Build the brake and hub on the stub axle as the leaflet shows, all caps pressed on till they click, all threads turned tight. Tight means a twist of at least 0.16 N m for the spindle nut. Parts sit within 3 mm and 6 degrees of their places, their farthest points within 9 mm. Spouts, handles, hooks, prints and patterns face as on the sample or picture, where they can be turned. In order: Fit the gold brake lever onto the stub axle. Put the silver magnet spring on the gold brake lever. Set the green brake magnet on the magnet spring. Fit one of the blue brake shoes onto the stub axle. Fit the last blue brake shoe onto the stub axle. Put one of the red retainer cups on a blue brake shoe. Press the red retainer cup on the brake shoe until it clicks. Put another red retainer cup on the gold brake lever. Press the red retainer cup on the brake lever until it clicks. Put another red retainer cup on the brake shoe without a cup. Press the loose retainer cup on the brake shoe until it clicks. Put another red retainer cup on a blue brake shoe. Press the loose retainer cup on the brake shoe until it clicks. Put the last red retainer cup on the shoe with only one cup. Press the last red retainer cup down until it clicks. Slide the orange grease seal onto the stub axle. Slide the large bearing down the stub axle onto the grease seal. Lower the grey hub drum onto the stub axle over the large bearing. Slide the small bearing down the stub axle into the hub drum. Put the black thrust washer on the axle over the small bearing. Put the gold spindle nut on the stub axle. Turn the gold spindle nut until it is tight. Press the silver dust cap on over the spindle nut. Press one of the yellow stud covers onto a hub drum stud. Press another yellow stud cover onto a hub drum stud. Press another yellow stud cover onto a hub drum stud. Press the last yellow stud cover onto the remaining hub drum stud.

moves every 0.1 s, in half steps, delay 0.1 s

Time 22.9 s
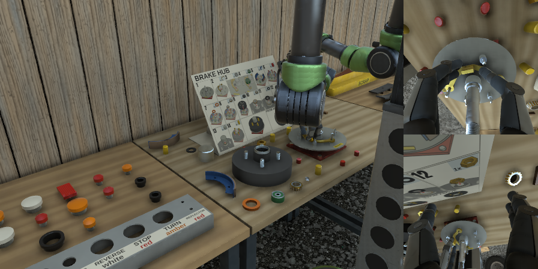C525 R583622597500600500587500549126t500425646i512573647m488573647e645574533 L588637539508600500470503595033t500524645i512477647m488471647e555572443

R500480481500494500500t500511500i500489500m500489500 L484458492499492502500
R498474461500488500500t500510499i500490499m500490499 L456438487499480502500
R496476439500482500500t500511500i500489500m500489500 L424426482498466503500m500500501
R494482419500476500500t500511500i500489500m500489500 L397420477498454503500m500507499
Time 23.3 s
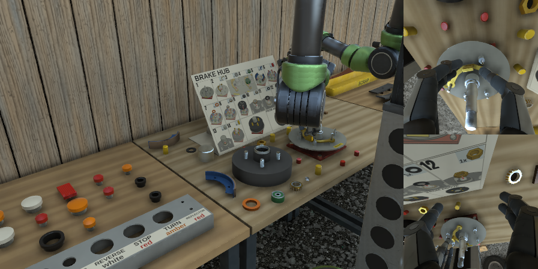C525 R583619593500600500585500553097t500442646i512556647m488556647e646574531 L583629537507600499463503593035t500524645i512477647m488466648e554572440

R495492405500470500500t500512500i500488500m500488500 L380420473497446505500m500510499
R495498398500468500500t500511500i500489500m500489500 L370422472497442505500m500509499
R496504396500466500500t500511500i500489500m500489500 L365426471497440505500
R494508395500466500500t500511500i500488500m500488500 L362430472496438507500
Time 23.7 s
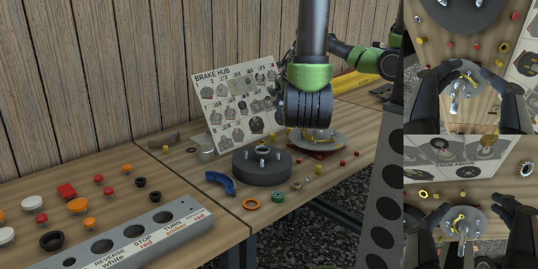C525 R582618578500600500575500566069t500456646i512543647m488543647e651574525 L563617533506600500437504578031t500524645i512477647m488475647e558570435

R494512395499466502500t500512500i500488500m500488500 L361434471498436508500
R494514395497468501500t500512500i500488500m500488500 L359438470498436508500m500501500
R495516398497468501500t500512500i500488500m500488500 L359442470499436506500
R495518398500468500500t500513500i500487500m500487500 L361450471499436506500
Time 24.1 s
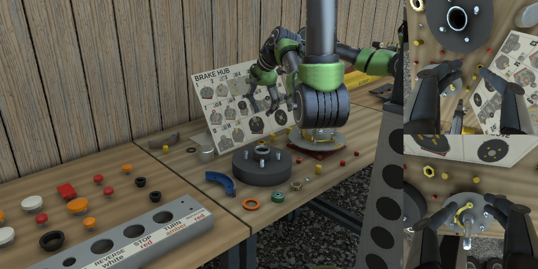C525 R581620564500600500564500577044t500469646i512530647m488530647e656573521 L544608529504600500417503556030t500524645i512477647m488477647e563571435

R496518396500468500500t500505499i500496499m500496499 L377464474499444506500
R495520398500468500500t500518493i500486495m500486495 L405484479499456506500
R495520398499468502500t500504499i500497499m500497499 L437496485500472504500
R495522398497466501500t500516494i500487496m500487496
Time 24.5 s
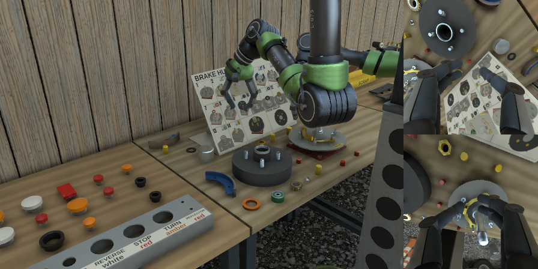C525 R580623546500600501548499588014t500485642i512516644m488516644e664572520 L525603525501600500404501529030t500524645i512477647m488477647e568572442

R496524396497466501500t500495503i500502502m500502502 L486502496
R496524396497468501500t500506498i500495499m500495499
R495524398499468502500t500492504i500505503m500505503 L498500499499498502500
R495526398499468502500
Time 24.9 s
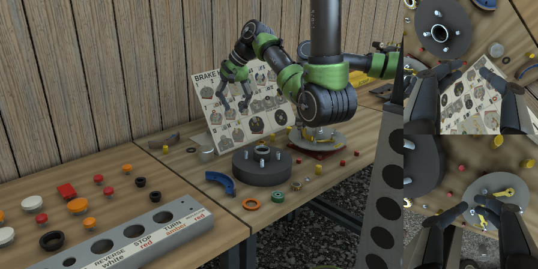C525 R579627530500600500531500595009t500488643i512514645m488514645e667572522 L523603525501600500403501526030t500524645i512477647m488477647e568572442

R495528398500468500500
R495528398498468499500
R494530400497468501500
R494530400497468501500
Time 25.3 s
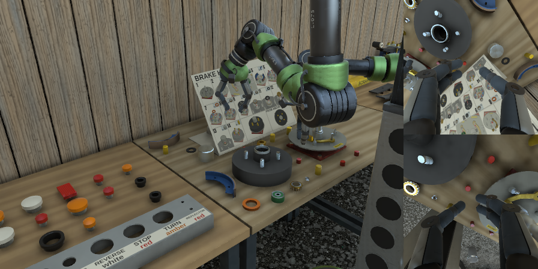C525 R579631516500600501516499599019t500481646i512517647m488517647e667572526 L523603525500600500403500526030t500524645i512477647m488477647e568572442

R495532401499468502500
R495534401499470502500 L503498499
R495536408500472500500
R495536417498474499500
